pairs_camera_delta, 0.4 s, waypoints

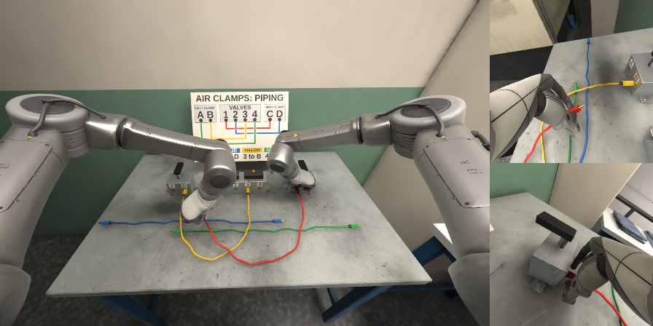R 222 116 719, 0 69 72, 100 0 0, 14, tips 16 29 122, 18 72 124, 7 47 79, -11 44 71. L -143 167 574, 8 52 85, 84 -50 23, 0, tips 18 -39 121, 19 -62 122, 7 -48 67, -11 -46 60. Base. Camera 579, 0 -78 -63

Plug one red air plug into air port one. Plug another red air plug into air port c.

R: position x=+22 y=-37 z=-54 rotation rx=+3.8 ry=+5.0 rz=+4.8 thumb thumb_x=+0 thumb_y=+0 thumb_z=+0 index index_x=+0 index_y=+0 index_z=-1 middle middle_x=+0 middle_y=+0 middle_z=+0 ring ring_x=+0 ring_y=+0 ring_z=+0 | L: position x=+19 y=+1 z=+19 rotation rx=-4.7 ry=+4.2 rz=+9.1 thumb thumb_x=+1 thumb_y=-25 thumb_z=-13 index index_x=+5 index_y=+23 index_z=-15 middle middle_x=+0 middle_y=+0 middle_z=+0 ring ring_x=+0 ring_y=+0 ring_z=+0
